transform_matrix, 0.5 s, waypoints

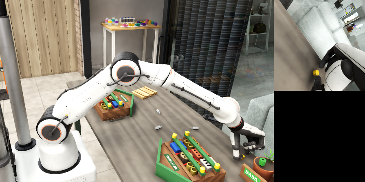R 785 -322 13, 5 -30 -95, 99 16 0, 15, tips 24 41 155, 24 92 157, 9 62 105, -14 57 94, -30 55 85. Base. Camera -35 -834 720, 42 79 -44, 89 -45 4
matrix: -0.149 0.988 0.049 0.785 0.940 0.157 -0.302 -0.322 -0.306 0.001 -0.952 0.013; gripper: 0.015; thumb: 0.024 0.041 0.155; index: 0.024 0.092 0.157; middle: 0.009 0.062 0.105; ring: -0.014 0.057 0.094; little: -0.030 0.055 0.085
base: 0.000 0.000 0.000

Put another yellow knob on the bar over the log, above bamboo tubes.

matrix: -0.149 0.988 0.049 0.785 0.937 0.157 -0.311 -0.322 -0.314 0.000 -0.949 0.001; gripper: 0.007; thumb: 0.024 0.045 0.155; index: 0.026 0.083 0.157
